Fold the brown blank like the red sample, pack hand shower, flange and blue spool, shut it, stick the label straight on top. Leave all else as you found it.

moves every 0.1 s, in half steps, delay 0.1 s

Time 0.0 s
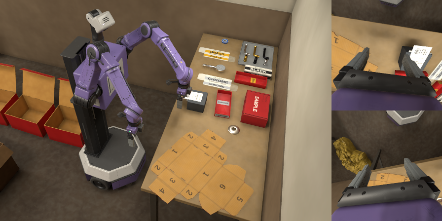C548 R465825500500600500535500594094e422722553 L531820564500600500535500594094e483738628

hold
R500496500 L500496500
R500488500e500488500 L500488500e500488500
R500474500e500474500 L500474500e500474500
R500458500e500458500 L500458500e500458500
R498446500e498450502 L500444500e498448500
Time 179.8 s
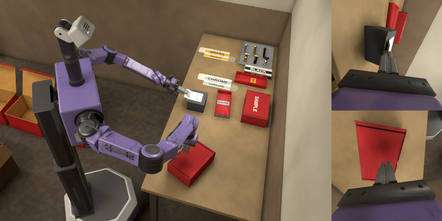C548 R532823476501600500411500545000e487740410 L543835598590534473533406491000e418780626

R490500441500532502500 L512442495
R496500484498510500500 L506432499
L496426500
L486426477500504500500
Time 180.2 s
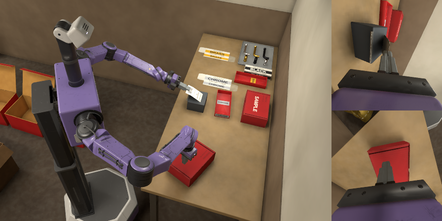C548 R529823462500600501426500567000e480740400 L544825597590534473533406490000e419775628

R498500498 L478438442500508500500e477498510
L479462392500512500500e487534491
L485488353500516500500
L490502328500520500500
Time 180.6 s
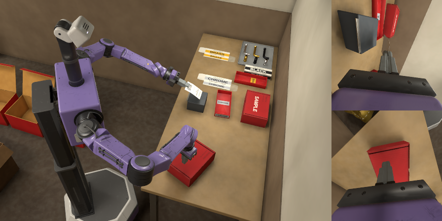C548 R529823462500600500426500567000e480740400 L541814590589534470533406489000e415773630

L492508322500520498500
L491508318500520498500
L489508318500520498500
L489506316500520500500
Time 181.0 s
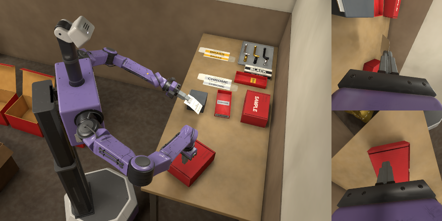C548 R529823462500600500426500567000e480740400 L540815560585534460531406485000e420784622

L489506318500520500500
L489508318500520500500e551546412
L489508320500520500500e552540404
L489508318500520500500e552532398
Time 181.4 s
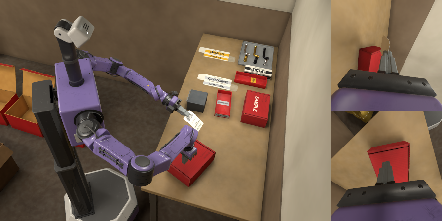C548 R529823462500600500426500567000e480740400 L538816529580534450529406482000e429793609

L489506318500520500500e553522394
L489506318500520500500e553514390
L488506330500518500500e547506391
L492504380500514500500e532500422
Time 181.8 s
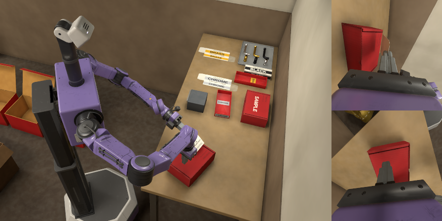C548 R529823462500600500426500567000e480740400 L537818498573534441526406479000e438797591

L494502438e516498458
Le505498489
hold
hold
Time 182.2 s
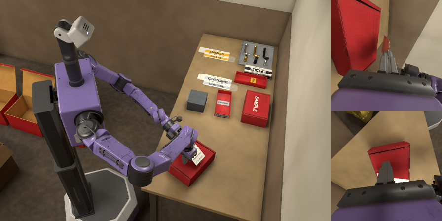C548 R529823462500600500426500567000e480740400 L535818483570534437525406477000e442797581

hold
hold
R519504508 L500516498
R536506516 L500530500500498500500
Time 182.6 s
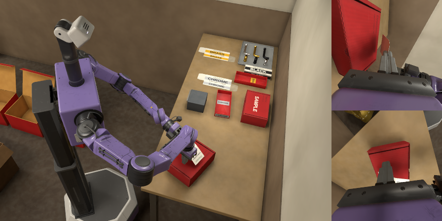C548 R529823462500600500426500567000e480740400 L535818483570534437525406477000e442797581

R551510525 L498544500
R553512525 L498546502
R553514525 L494546505e483520490
R551516523 L491544507e477524490
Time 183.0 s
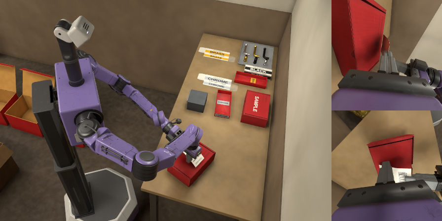C548 R536824465500600500426500567000e485740406 L535824483570534437525406477000e440799579

R549522523 L489544509e471528489
R542534522 L491542509e472526487
R536552520 L493540507e476520486
R530564517 L494532505e483514490
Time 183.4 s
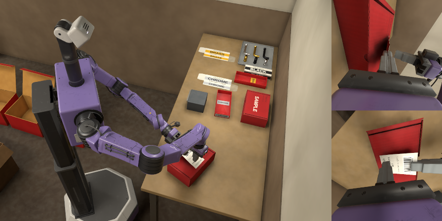C548 R544828469500600500426500567000e490742414 L534832484570534437525406477000e436803578

R519560512 L496520502e489508493
R509546507 L498510502e496504496
R500524502 Le498502498
R498508500
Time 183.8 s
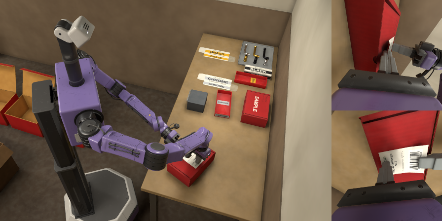C548 R548838471500600500426500567000e493747420 L533836485570534437525406477000e434805576

R498496500
R494486505
R478486518500500502500e497494494
R463492532e498494496
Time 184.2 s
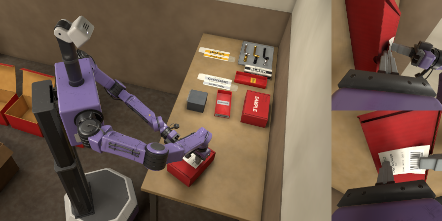C548 R548838472500600500426500567000e493747420 L533836485570534437525406477000e434805576

R465506530e500502500
R480516518
R494516505
hold
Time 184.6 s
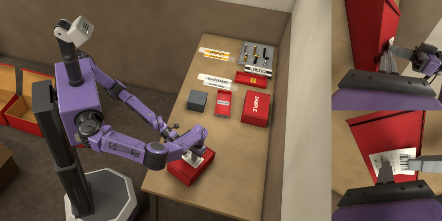C548 R543838476500600500426500567000e493747420 L533836485570534437525406477000e434805576

R500506500
hold
hold
L500498500500500500516
L500496500e496506498
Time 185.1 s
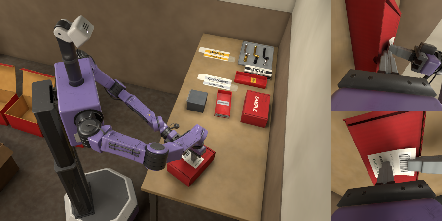C548 R543839476500600500426500567000e493747420 L533836485570534438525406477000e434805576

L498494500e492508497
L492498505e488510501
L482490516e480512516
R500504498 L473480531e473512535
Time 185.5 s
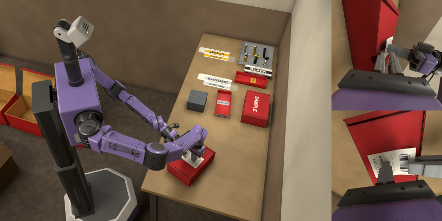C548 R543839476500600500426500567000e493747420 L533835485570534437525406477016e433806576

R498494500 L469466549e470506557
R494486505 L473454569e474496575
R480484518 L479442587e481482590
R465490532 L485436592e488470594
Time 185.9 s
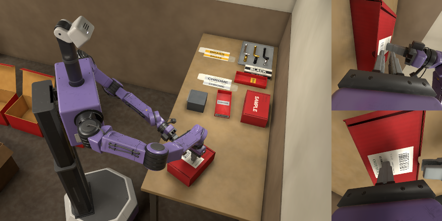C548 R543838476500600500426500567000e493747420 L528830492570534438525406477016e428808584

R467506530 L491452569e493472569
R480518518 L498474536e498482536
R492520505 Le501494512
R500512498
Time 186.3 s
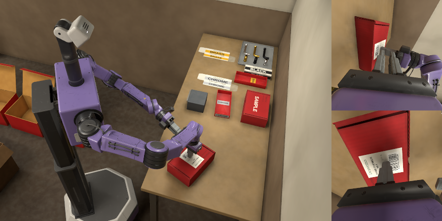C548 R538838481500600500426500567000e493746420 L526822505570534438525406477016e426804596

R498492500
R494484503
R480482518
R465492532
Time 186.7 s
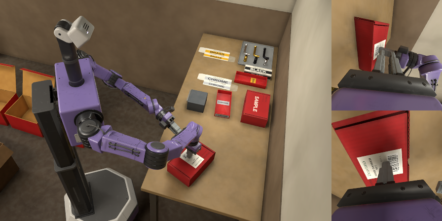C548 R538838481500600500426500567000e493746420 L526822504570534438525406477016e427803596

R467508530
R480520518
hold
R500508500 L500500500
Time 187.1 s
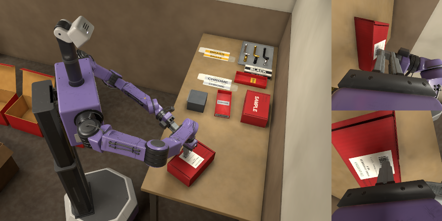C548 R533838485500600500426500567000e494745422 L526822504570534438525406477016e427803596

R502484498
R502470498
R500468500
hold
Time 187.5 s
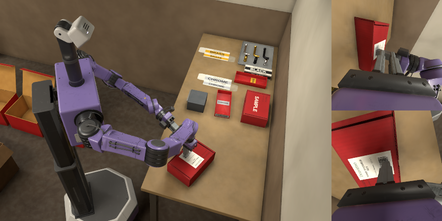C548 R533837485500600500426500567000e494744422 L526822504570534438525406477016e427803596

hold
hold
hold
hold
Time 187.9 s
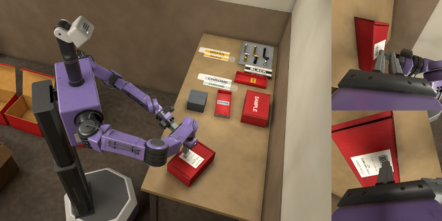C548 R533835485500600500426500567000e493743421 L526822504570534438525406477016e427803596

R481462488500500500540e487490471 L514474517500500500540
R459426474500500500540 L530450533500500500540
R439398458500500498540 L541430548500500500540
R428396447500500500540 L539430546500500500529e534448539
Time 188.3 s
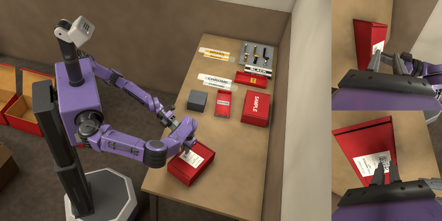C548 R530830484500600500426500567033e492741417 L529818507570534438525406477051e428801598

R421398440500500500538 L528448533e523464526
R424404442 Le511482513
R445432457
R469464477
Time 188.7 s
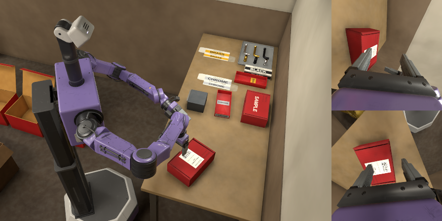C548 R518813475501600501426500567080e481735402 L534809513570534437526406477080e433794603

hold
hold
hold
hold
